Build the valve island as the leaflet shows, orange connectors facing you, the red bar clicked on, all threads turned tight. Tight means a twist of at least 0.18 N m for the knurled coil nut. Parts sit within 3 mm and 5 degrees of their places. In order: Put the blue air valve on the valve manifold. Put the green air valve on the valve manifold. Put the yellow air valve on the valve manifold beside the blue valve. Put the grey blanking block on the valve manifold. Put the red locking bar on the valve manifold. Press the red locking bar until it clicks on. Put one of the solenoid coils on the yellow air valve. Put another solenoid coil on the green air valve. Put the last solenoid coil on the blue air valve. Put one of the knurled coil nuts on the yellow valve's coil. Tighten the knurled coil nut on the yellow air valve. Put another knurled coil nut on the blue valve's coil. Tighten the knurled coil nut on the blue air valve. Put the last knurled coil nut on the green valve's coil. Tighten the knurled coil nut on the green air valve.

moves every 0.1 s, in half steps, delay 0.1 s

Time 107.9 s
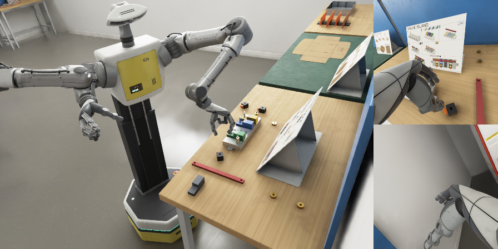C535 R418629445583531454457483411103t509490633i525612635m507613635r489613631e306595491 L518701509501595468400498491047t513481634i526418636m507417635r489457571e546602562

L436506410513534498500
L436506410513534498500e441510433
L435508412513534498500
L437512413514536496500
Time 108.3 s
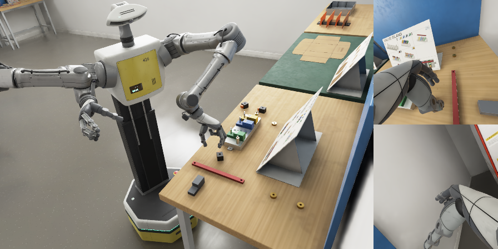C535 R418629444583531454457483411103t509490633i525612635m507613635r489613631e306595491 L504703490495598480401498515047t513481634i526418636m507417635r489457571e535604548

L441518418513536494500
L446522424511536493500
L451528432511534493500
L459530446511532493500
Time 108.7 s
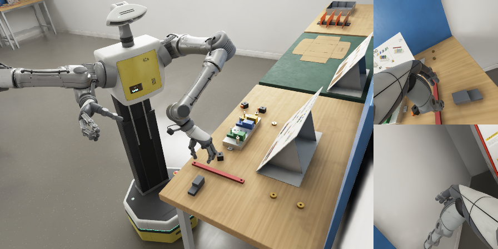C535 R417629444583531454457483411103t509490633i525612635m507613635r489613631e306595491 L490707471496600494409499542047t513481634i526418636m507417635r489457571e520610534

L474528466508526494500
L489524483504518495500
L499514496
hold
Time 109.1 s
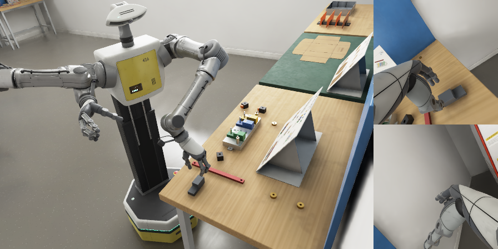C535 R417629444583531454457483411103t509490633i525612635m507613635r489613631e306594491 L485713465500600501417499556047t513481634i526418636m507417635r489457571e515613530

hold
hold
hold
hold
hold
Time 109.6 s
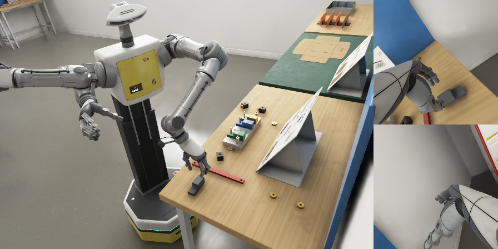C535 R417629444583531454457483411103t509490633i525612635m507613635r489613631e306595491 L485713464500600500418500557047t513481634i526418636m507417635r489457571e515614530

L502500505
hold
hold
hold
L501514503500502500500
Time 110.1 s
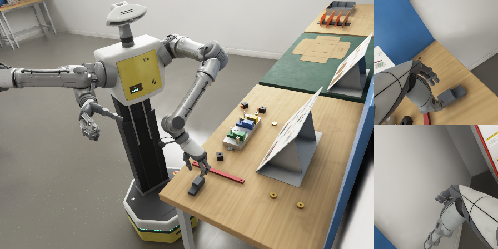C535 R418629444583531454457483411103t509490633i525612635m507613635r489613631e306595491 L485714465500600500418500557047t513481634i526418636m507417635r489457571e515614530

L501532503
L499550504
L499558504
L501550504
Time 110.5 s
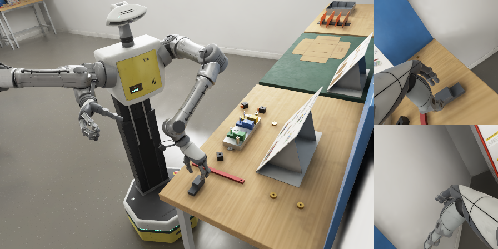C535 R418629445583531454457483411103t509490633i525612635m507613635r489613631e306595491 L485720465500600500418500557047t513481634i526418636m507417635r489457571e514618529

L501536504
L501518503
hold
hold
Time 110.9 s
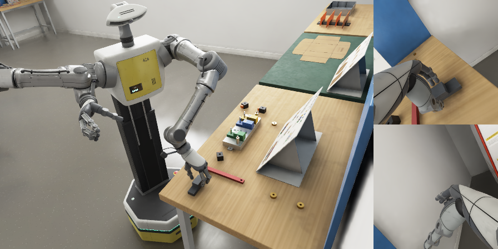C535 R418629444583531454457483411103t509490633i525612635m507613635r489613631e306595491 L485728465500600500418500557047t513481634i526418636m507417635r489457571e513624528

Lt500499500i500502500m500502500
Lt501495500i500506500m500505500
Lt501492500i500509500m500509500
Lt502490500m500510500
Lt501495500i500506500m500505500
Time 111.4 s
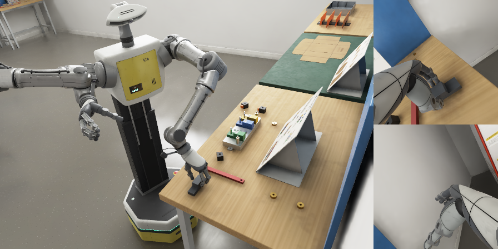C535 R418629444583531454457483411103t509490633i525612635m507613635r489613631e306595491 L485728465500600500418500557038t514477634i526423636m507423635r489457571e513624528

Li500501500m499504500
Lt501486497i499508498m499508497r500500499
Lt503469489i498516495m499516493r500500497
Lt505458481i497522492m499521490
Lt504462483i497520493m499519491r500500497
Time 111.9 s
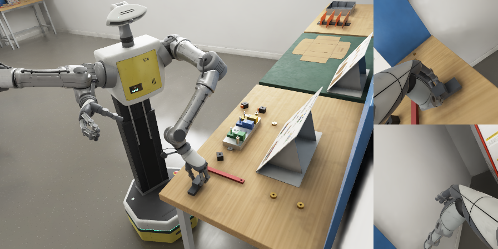C535 R418629444583531454457483411103t509490633i525612635m507613635r489613631e306595491 L485728465500600500418500557027t515471634i526428635m507428635r489457570e513624528

Lt504463484i497521493m499520491r500500497
Lt503466486i498520493m499519492r500500497
Lt502470489i498517495m500516494r500499497
L501494503t502475492i499514496m500514495r500499497
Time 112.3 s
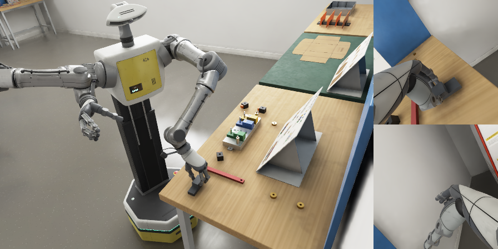C535 R418629444583531454457483411103t509490633i525612635m507613635r489613631e306595491 L485728465500600500418500557026t515470634i525428635m506428635r489457566e513624528

L501478503t501478493i498513496m500512495r500499497
L501460504500498500500t501481494i499512497m499511496r500499497
L502446507500486500500t500482495i498510497
L504440508500474500500t500483496i499510498m499510497r500499498
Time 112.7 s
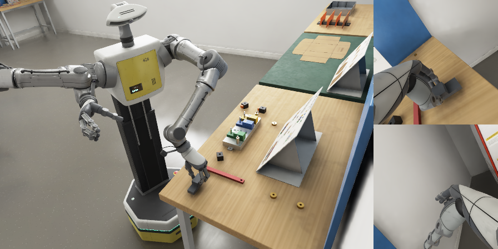C535 R418629444583531454457483411103t509490633i525612635m507613635r489613631e306595491 L485725465500600500418500557027t515471634i526428635m507428635r489455562e514622529

L507446511500466500500t501481494r500498499
L509456511500462500500t501478493i499511497m500511496
L512466515500462500500t501479494m500510496
L513472517502462501500t501479494
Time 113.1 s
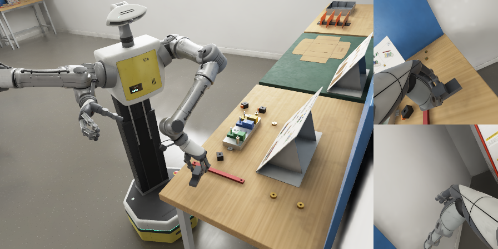C535 R417629445583531454457483411103t509490633i525612635m507613635r489613631e306595491 L486714466500600500407500538027t515472634i526429636m507429636r489453560e513616529

L514474520502460501500t501479494m499511496
L516476522500460500500t501479494i498510497
L517478525500462500500t501479494m499510496
L517478523501462498500t501479494
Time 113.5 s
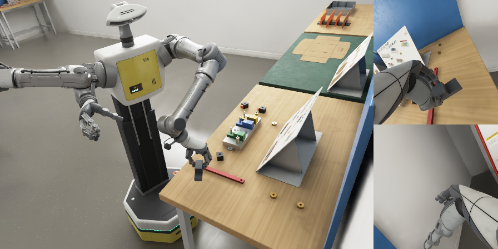C535 R418629444583531454457483411103t509490633i525612635m507613635r489613631e306595491 L489709470500600500401500510027t515472634i526429636m507429635r489453560e513615529

L519480524501462498500t501479494
L519482525500462500500t501479494
L521484526500460500500t501478494
L521484526502460501500t501478494m499511496
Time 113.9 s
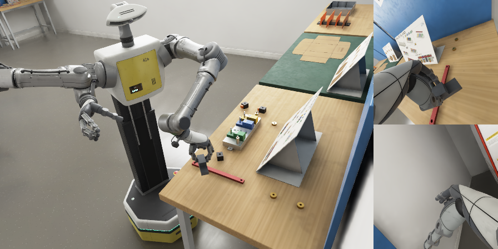C535 R417629444583531454457483411103t509490633i525612635m507613635r489613631e306595491 L493705474500600500401500483027t515472634i525429636m507429635r489453560e514615530

L519486525502462501500t501478494
L521486526500462500500t501478494
L522486529500462500500t500479494m500510496
L522486529500462500500t500479494
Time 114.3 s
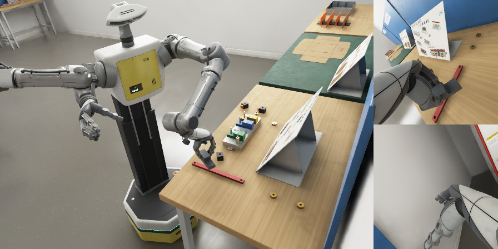C535 R418629444583531454457483411103t509490633i525612635m507613635r489613631e306595491 L497703479500600500410500456027t515472634i525429636m506429635r489453560e517616531

L520488528500462500500t500479494
L522488529502462501500t500479494e511500506
L522490529502462501500t500480494e508488507
L522490529500462500500t500480494e512492508
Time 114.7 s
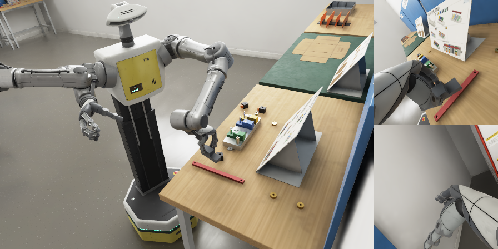C535 R418629445583531454457483411103t509490633i525612635m507613635r489613631e306595491 L501701484500600500426500433027t515472634i525429636m507429635r489453560e521616534

L522490529500460500500t500480494e519502513
L522490529500460500500t500479494
L524490529500462500500t500479494
L523492531500462500500t500479494
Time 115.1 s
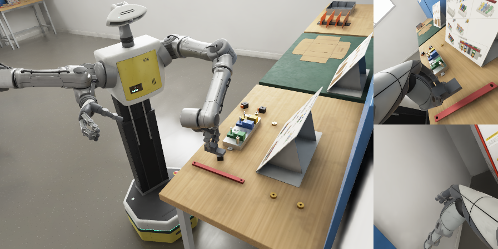C535 R418629444583531454457483411103t509490633i525612635m507613635r489613631e306595491 L506699490500600500448500415027t515472634i525429635m507429635r489453560e525615537

L523492531502462501500t500479494
L521492531502462501500t500479494
L522492529500462500500t500479494
L521494531500462500500t500479494
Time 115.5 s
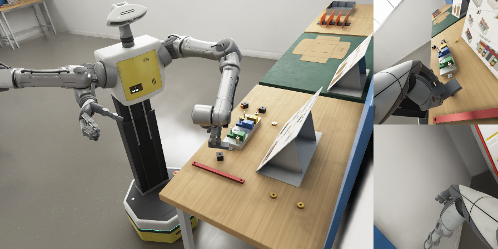C535 R418629444583531454457483411103t509490633i525612635m507613635r489613631e305595491 L511698496500600500476500403027t515472634i525429635m507429635r489453560e534617543

L524494529500462500500t499479494
L523496531499462502500t499480494
L523496531499462502500t499480494
L523494531500462500500t499479494
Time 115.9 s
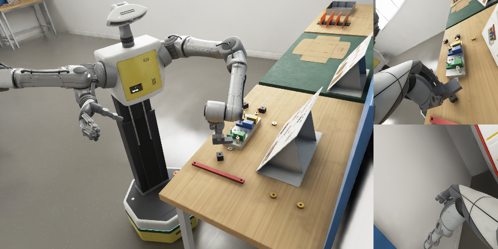C535 R418629444583531454457483411103t509490633i525612635m507613635r489613631e305595491 L515697501500600500500500400027t515472634i525429635m507429635r489453560e539618548

L524494529500460500500t499479494
L524496529500460500500t499479493
L523498531502462501500t499479494
L523498531500462500500t499479494
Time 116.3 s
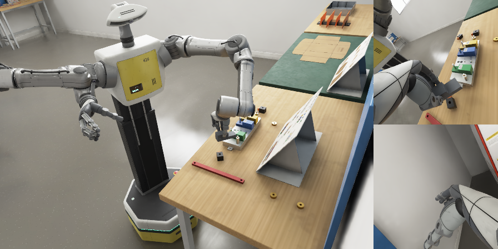C535 R418629444583531454457483411103t509490633i525612635m507613635r489613631e305595491 L521697507501600500532500405027t515472634i525429635m507429635r489453560e548619559

L523498531499462502500t499478493
L522496529499462502500t499478493
L524498529500462500500t499478493
L521498531500462500500t499478493
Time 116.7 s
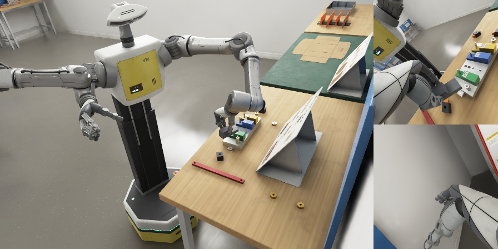C535 R418629445583531454457483411103t509490633i525612635m507613635r489613631e305595491 L524697512500600500553500415027t515472634i525429635m507429635r489453560e552620566

L521498531499462502500t499478493
L521498531499462502500t499478493i499511497
L524500529500462500500t499478493
L524500529500462500500t499478493
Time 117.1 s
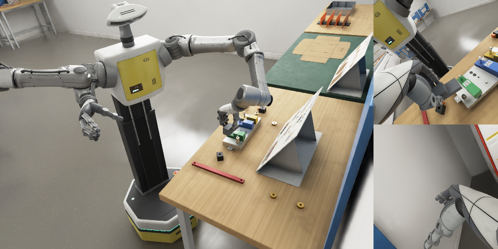C535 R418629445583531454457483411103t509490633i525612635m507613635r489613631e305595491 L529697518500600500575500433027t515472634i526429636m507429635r489453560e558620577

L522500529500460500500t499478493
L522502529500460500500t499478493m499511496
L520500528499462502500t499478493
L520502528499462502500t499478493
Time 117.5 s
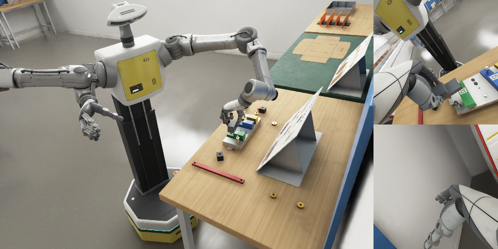C535 R418629445583531454457483411103t509490633i525612635m507613635r489613631e305595491 L534697523500600500590500457027t515472634i526429636m507429635r489453560e562620588

L520502528500462500500t499477493
L520502528500462500500t499477493
L520502528500462500500t499477493
L520502528500462500500t499478493
